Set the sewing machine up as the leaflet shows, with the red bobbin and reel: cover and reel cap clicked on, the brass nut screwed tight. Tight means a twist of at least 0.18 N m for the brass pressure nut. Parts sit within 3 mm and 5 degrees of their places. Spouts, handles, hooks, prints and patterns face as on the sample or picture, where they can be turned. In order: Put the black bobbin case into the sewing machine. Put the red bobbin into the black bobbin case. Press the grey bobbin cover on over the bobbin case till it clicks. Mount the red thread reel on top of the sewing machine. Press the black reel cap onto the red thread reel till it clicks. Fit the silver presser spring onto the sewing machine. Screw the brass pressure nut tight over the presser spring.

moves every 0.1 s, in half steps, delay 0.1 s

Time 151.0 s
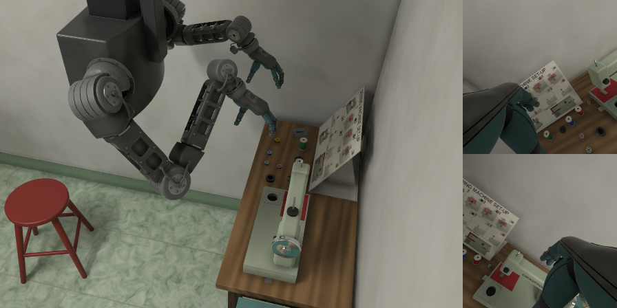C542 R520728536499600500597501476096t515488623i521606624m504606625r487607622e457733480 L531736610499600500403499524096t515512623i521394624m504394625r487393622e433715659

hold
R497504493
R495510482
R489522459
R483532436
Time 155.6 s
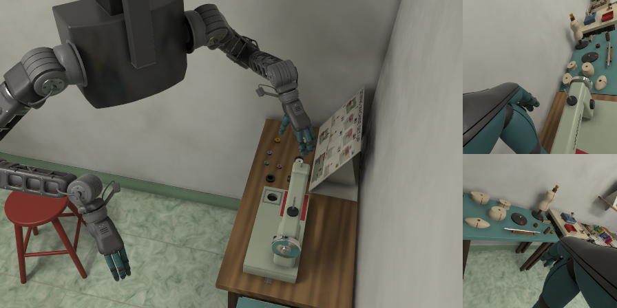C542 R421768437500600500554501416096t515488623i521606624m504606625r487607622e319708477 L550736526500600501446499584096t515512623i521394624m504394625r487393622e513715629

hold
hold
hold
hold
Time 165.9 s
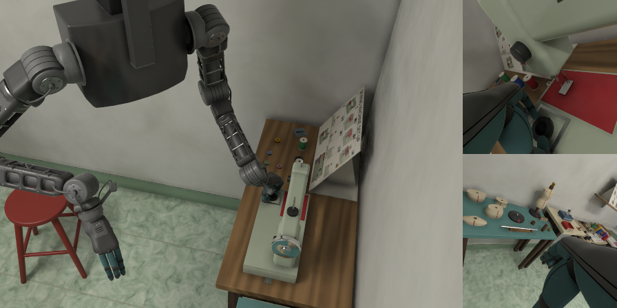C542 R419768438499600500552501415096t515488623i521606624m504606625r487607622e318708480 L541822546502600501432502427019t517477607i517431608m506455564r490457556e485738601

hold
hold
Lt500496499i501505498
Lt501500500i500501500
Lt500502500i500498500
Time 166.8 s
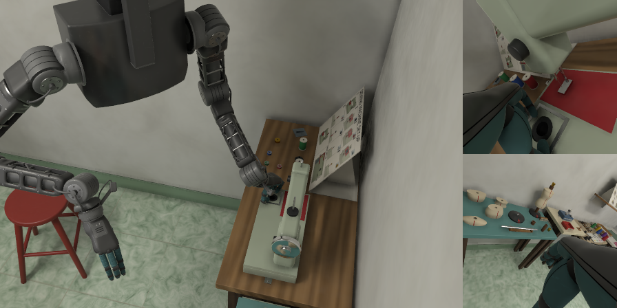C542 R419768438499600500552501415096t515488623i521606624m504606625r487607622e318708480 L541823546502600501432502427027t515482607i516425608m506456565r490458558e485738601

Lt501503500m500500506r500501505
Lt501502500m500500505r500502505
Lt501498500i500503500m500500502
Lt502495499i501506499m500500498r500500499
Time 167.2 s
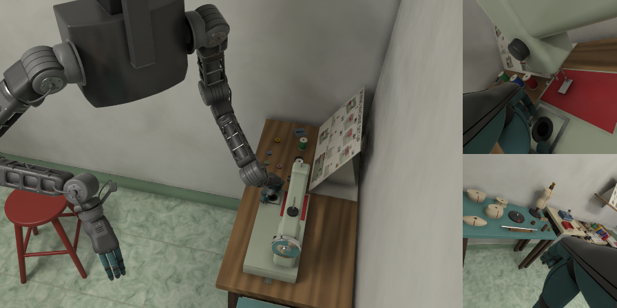C542 R419768438499600500552501415096t515488623i521606624m504606625r487607622e318708480 L541823546502600501432502427028t515483607i516424607m506457573r490460565e485738601

Lt502493499i501507498r500500497
Lt501501500i500497501m500500502r500500501
L500498502i499494501
L501488504
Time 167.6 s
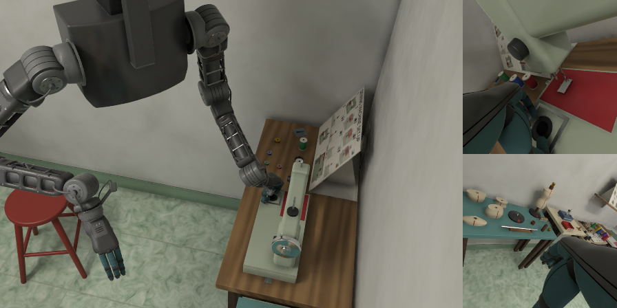C542 R419768438499600500552501415096t515488623i521606624m504606625r487607622e318708480 L541823546502600501432502427023t516480606i517427607m506457573r490460564e485738601

L502476510
L506474533
L511478561t501495500i501505500e500478555
L514488591500498500500e501468571
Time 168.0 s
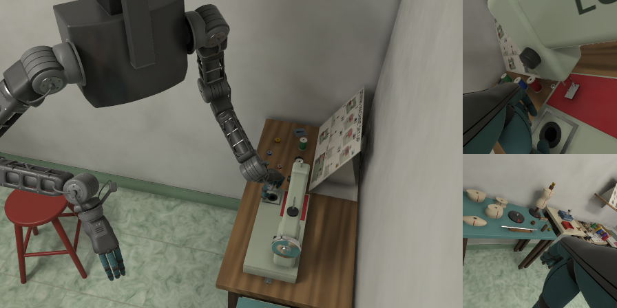C542 R419768438499600500552501415096t515488623i521606624m504606625r487607622e318708480 L542819550502600501432502427027t516482607i516424607m506457574r490460566e484737604

L519494602t500496500i500505500
L518504600i500504500
L518508588500498502500t500499500
L515510570
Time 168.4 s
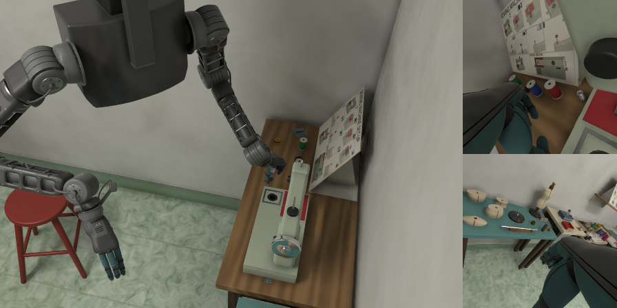C542 R419768438499600500552501415096t515488623i521606624m504606625r487607622e318708480 L545818567502600501432502426019t517477607i517430607m506457574r490460566e484730618

L515508558i500501500
L516512568498498500500t500497499i501504499m500500498r500500498
L522516587t500499500i500501500m500500499r500500501e505468540
L524520597t500496499i500503499m500500499r500500499e509466539
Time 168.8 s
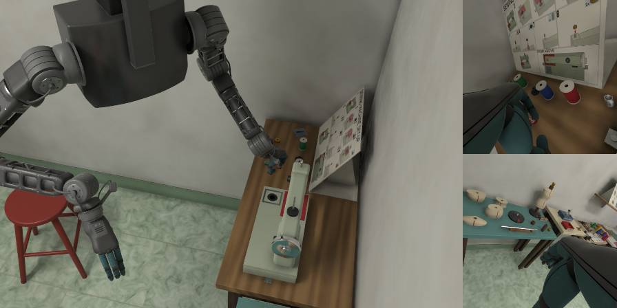C542 R419768438499600500552501415096t515488623i521606624m504606625r487607622e318708480 L549820583500600500434500425015t517475606i518434607m506457573r490460565e483726624

L522520589t500499500i499498501m500500501r500500501e510472531
L513524561500498500500
L506524533
L504516509
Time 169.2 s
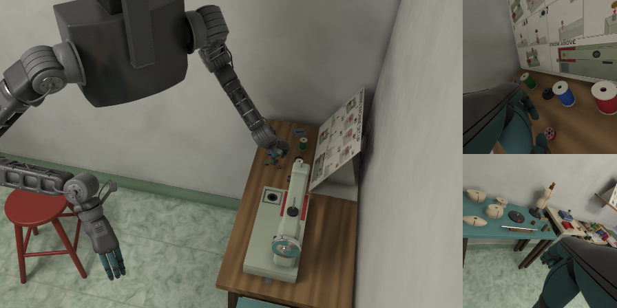C542 R419768438499600500552501415096t515488623i521606624m504606625r487607622e318708480 L552824599500600500434500425014t517474606i517432608m506457574r490460566e485720631

L502506502
hold
hold
L498506500
L500514500
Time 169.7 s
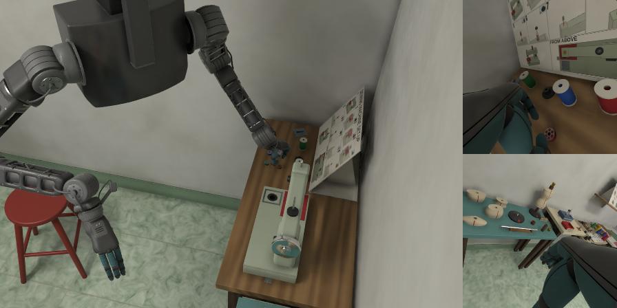C542 R419768438499600500552501415096t515488623i521606624m504606625r487607622e318708480 L553826599500600500434500425015t517474606i517432608m506457574r490460566e485721630

L500526500
L502530500
L500528498
L500522500t501495500i501505500
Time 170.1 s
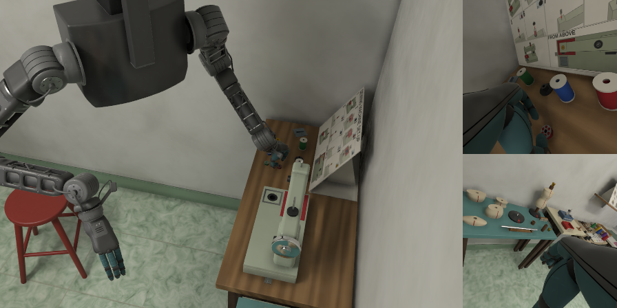C542 R419768438499600500552501415096t515488623i521606624m504606625r487607622e318708480 L553830599500600500434500425015t517474606i517432608m506457574r490460566e486723628

L500514500
L500508500i501505500
Li500505500
Lt500499500i500505500
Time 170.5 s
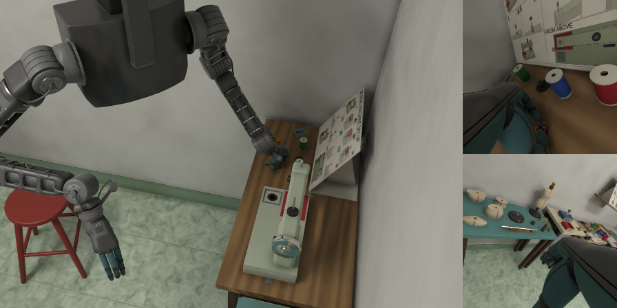C542 R419768438499600500552501415096t515488623i521606624m504606625r487607622e318708480 L553833599501600500434500425008t518469606i518437608m506457574r490460566e486725626

Lt500501500i500501499
Lt500500499i501502498m500500499
Lt500496497i501504497m500500497r500500497
Lt500493497i501508497
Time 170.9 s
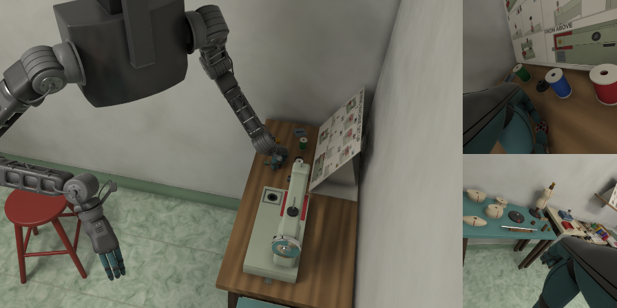C542 R419768438499600500552501415096t515488623i521606624m504606625r487607622e318708480 L553833599501600500434500425007t518470606i518439607m506457574r490460566e486725626

Lm500500497r500500497
Lm500500497r500500497
Lm500500497
L500496498m500500497r500500497
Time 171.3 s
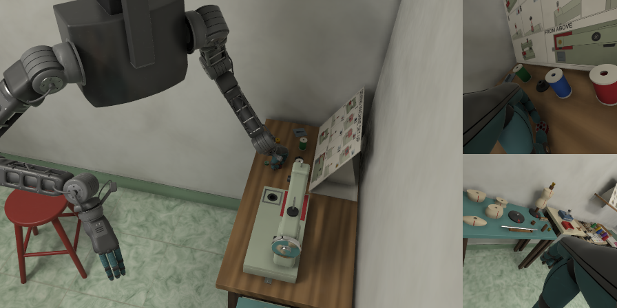C542 R419768438499600500552501415096t515488623i521606624m504606625r487607622e318708480 L553833599501600500434500425006t518469607i518439608m506457570r490460562e486725626

L499484494
L496470476m500500497r500499497e502492510
L493462448500502500500e500498502
L490458421m500500497r500499498e498510488
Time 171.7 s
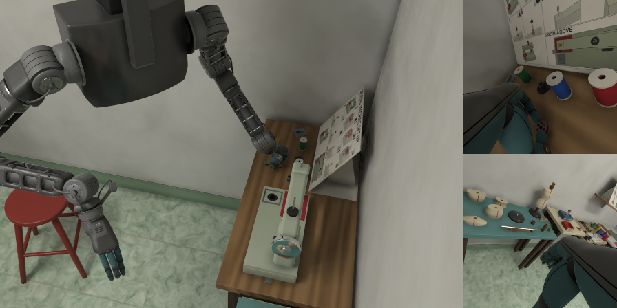C542 R419768438499600500552501415096t515488623i521606624m504606625r487607622e318708480 L552830598500600500434500425006t518469607i518439608m506457566r490459559e486724627

L484458401e495520474
L482462402500502500500
L483468416m500499499r500499499
L486474433
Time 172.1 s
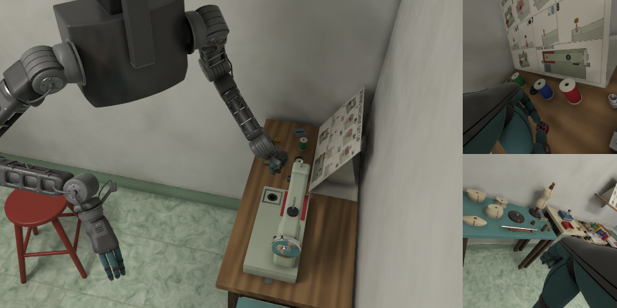C542 R419768438499600500552501415096t515488623i521606624m504606625r487607622e318708480 L549822580501600500433500425006t518469607i518439608m506457564r490458557e485727623

L486478444500502500500
L484480434
L478480414500502500500e503524459
L476484403498502500500e505530448
